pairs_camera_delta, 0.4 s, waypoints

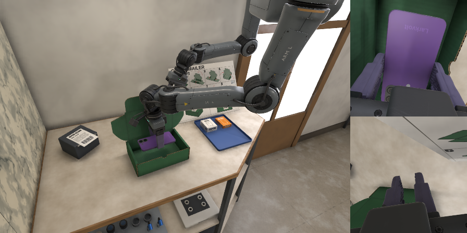R -32 -103 1031, -42 85 33, 83 21 52, 20. L -77 96 844, 4 81 58, 44 51 -74, 71. Base. Camera 1449, 3 -83 -56

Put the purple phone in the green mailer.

R: position x=+0 y=+0 z=+0 | L: position x=+0 y=+46 z=+31 rotation rx=+0.0 ry=+0.2 rz=+0.2 grip=-6 | base forward=+0 left=+0 turn_left=+0.0
